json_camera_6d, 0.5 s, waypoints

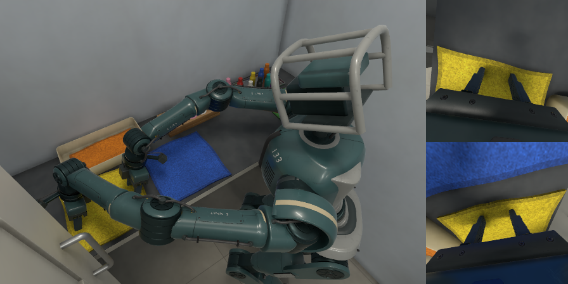R -267 156 890, -23 76 61, 53 62 -57, 52. L -425 237 821, -24 76 60, -54 -62 56, 53. Base. Camera 781, -2 -67 -75
{"right": {"position": [-0.267, 0.156, 0.890], "rotation": [0.813, -0.193, 0.549, 0.535, 0.622, -0.572], "gripper": 0.052}, "left": {"position": [-0.425, 0.237, 0.821], "rotation": [-0.803, 0.191, -0.564, -0.544, -0.622, 0.564], "gripper": 0.053}, "base": [0.000, 0.000, 0.000]}

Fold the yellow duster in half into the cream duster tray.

{"right": {"position": [-0.267, 0.159, 0.893], "rotation": [0.813, -0.193, 0.549, 0.535, 0.622, -0.572], "gripper": 0.046}, "left": {"position": [-0.426, 0.239, 0.824], "rotation": [-0.807, 0.195, -0.558, -0.543, -0.615, 0.571], "gripper": 0.046}, "base": [0.000, 0.000, 0.000]}
